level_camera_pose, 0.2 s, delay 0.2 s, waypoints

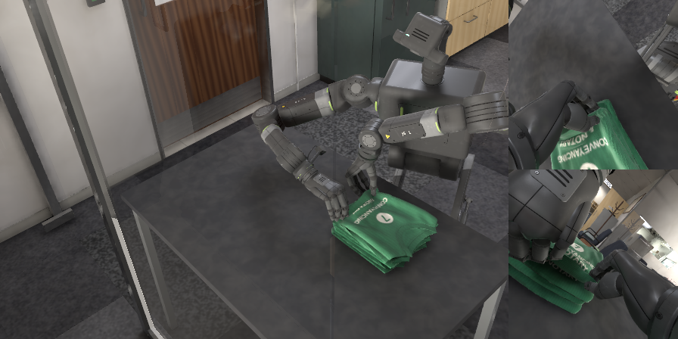R 168 1068 1128, 31 89 -33, 63 -46 -63, 1, tips 18 37 125, 21 55 127, 5 52 126, -13 47 122, -27 49 109. L 266 1071 1224, 31 90 -32, 65 -44 -62, 3, tips 10 -33 125, 22 -50 125, 4 -52 126, -13 -48 122, -28 -49 110. Base. Camera 1152, -5 62 79, 100 9 0
R542767532531589467563454437001t500500500i500500500m500500500r500500500l500500500 L567768556531590468565456438003t500500500i500500500m500500500r500500500l500500500 B500500500

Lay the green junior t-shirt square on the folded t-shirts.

R541768533532589467564454438000t501534483i498476489m500490494l499501500 L566768557531589468565455439000t510462483i497519490m501512494r502505497l500499500
